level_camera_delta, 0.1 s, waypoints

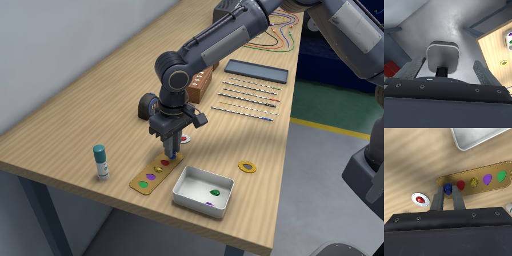R -24 526 566, 0 100 0, -65 0 -76, 17. L 282 286 195, 0 100 0, -59 0 81, 110. Camera 555, 3 63 78, 100 -5 0

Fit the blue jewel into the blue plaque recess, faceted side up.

R500511500500501500495 L500500500500500500500
